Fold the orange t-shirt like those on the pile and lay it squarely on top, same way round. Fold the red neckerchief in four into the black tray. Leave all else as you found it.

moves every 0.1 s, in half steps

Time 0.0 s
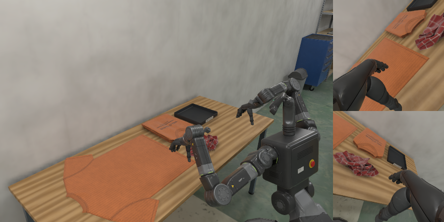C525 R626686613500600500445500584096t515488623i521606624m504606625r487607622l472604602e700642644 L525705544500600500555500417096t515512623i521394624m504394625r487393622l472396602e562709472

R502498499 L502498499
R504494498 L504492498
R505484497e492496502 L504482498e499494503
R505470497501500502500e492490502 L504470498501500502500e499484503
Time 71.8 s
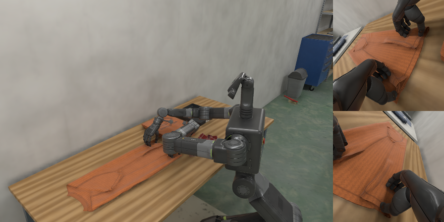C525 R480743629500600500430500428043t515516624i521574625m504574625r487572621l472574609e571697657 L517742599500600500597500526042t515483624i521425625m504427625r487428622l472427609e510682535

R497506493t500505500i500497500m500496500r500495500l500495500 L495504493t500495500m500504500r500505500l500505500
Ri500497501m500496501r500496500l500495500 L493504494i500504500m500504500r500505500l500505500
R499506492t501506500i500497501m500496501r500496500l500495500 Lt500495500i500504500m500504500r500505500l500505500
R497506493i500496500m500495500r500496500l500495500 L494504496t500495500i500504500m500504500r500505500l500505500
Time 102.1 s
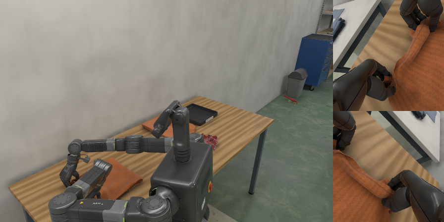C525 R381743521515597520441525423010t515527625i521555626m504550627r487547621l472550609e462686538 L416742489522597510589475539013t515473625i521442626m504448626r488452622l472410609e415677417

Ri500494499 Lt500497499i500508499
Ri500493499 Lt500496499i500506499m500502499
Lt501482495i499510496m500506497
Rt501518496i499493497m501495498 Lt503467488i498516492m501509494l500501500
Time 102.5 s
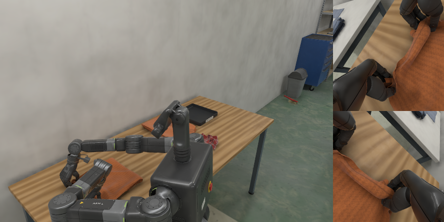C525 R381743522515597520441525423010t515526625i521552626m504550626r487547621l472550609e462686538 L416742489522597510589475539009t515473625i521447626m504450626r488453622l472410609e415677417

Rt503533489i498485493m501491495 L504504500t505457480i498522489m501513493
Rt506544480i498479489m501487493 Ll500501500
Rt506543480
Rm501487493
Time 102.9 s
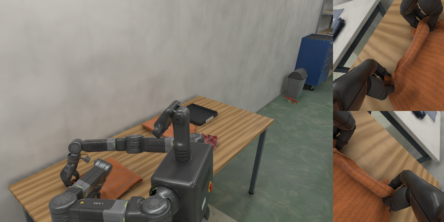C525 R381743522515597520441525423004t515531624i520551625m506549626r487548622l472550609e462686538 L417742489523597510589475539003t516467624i521448625m506450626r488453622l473414610e415678417

Ri499479489
Rt505541480i498478489 Lt504462481i498522489m499514492
Rm501486493
hold
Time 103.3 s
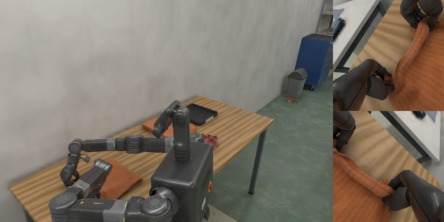C525 R381743522515597520441525423003t516532624i522551626m504549626r487548622l472550609e462686538 L417742489523597510589475539003t516467624i521448625m506450626r488453622l473414610e415678417

Rt505541480i497477489
Rt505542480
hold
Rt505542479i497477488
Rt505542479
hold
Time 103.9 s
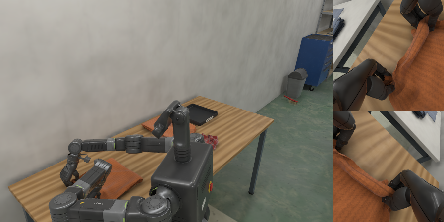C525 R381743522515597520441525423003t516532625i522550626m502549626r487547622l472550609e462686538 L417742489523597510589475539003t516467624i522448625m506450626r488453622l473414610e415678417

R504502500496500501500 L504498500498500501500
R505492502494502502500 L505488502498500505500
R507476506490502506500 L508474503496500510500
R509460507487500510500 L509458507493500514500
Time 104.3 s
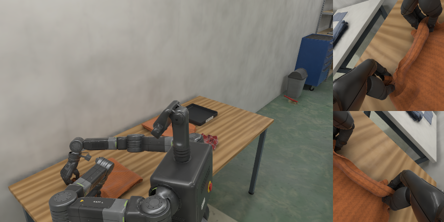C525 R382740523513598516440520423002t516532625i522550626m503548626r487547621l472550609e464686542 L417739489518598508590480540003t516466624i522448625m506450626r488453622l473414610e415676419

R513448510484500513500 L512448508491498516500
R513442512484500513500 L515444511492500518500e506454536
R515444516484502513500 L515446511492500518500e510440541
R515446516484500513500 L516446513490500519500e514430546
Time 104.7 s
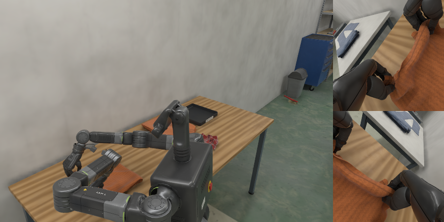C525 R384729525504600505438506421002t516533625i522550626m503548626r487547621l472550609e469687552 L419729491506600503591493541003t516466624i522447626m506450626r488453622l473414610e416667426

R516450517484500513500 L516448513490500519500e519430546
R516452517483500511500 L519450514492500518500e523432547
R513456516487500510500 L516458513493500514500i497523489e521444537
R511466511490500506500 L513468510496500510500e522456532
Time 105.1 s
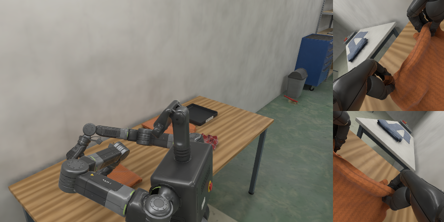C525 R386721528496600495439493421001t516533625i522550626m503548626r487547621l472550609e475688559 L422720494495600497591506541003t516466624i522447626m506450626r488453622l473414610e420654435

R509480505495500504500 L509482505496500506500
L504490500499500503500t504462481
hold
hold
